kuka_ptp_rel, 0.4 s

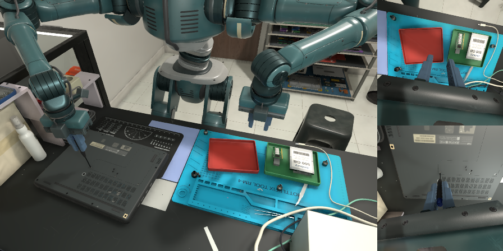R joints 95 32 -110 89 -85 73 -137, 496 -150 127, -1 0 -100, -23 97 1, 10. L joints 114 76 -123 124 -80 90 -135, 298 325 178, -27 1 -96, 2 100 0, 31. Torso joints 414. Base. Camera 824 327 625, -69 -28 -67, -35 94 -3

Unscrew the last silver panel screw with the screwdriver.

R: PTP_REL {A1 0.74, A2 0.18, A3 0.52, A4 0.42, A5 0.48, A6 0.97, A7 -12.34}
R: GRIP(0.0)
L: PTP_REL {A1 0.10, A2 0.17, A3 0.04, A4 0.16, A5 -0.01, A6 0.11, A7 0.03}
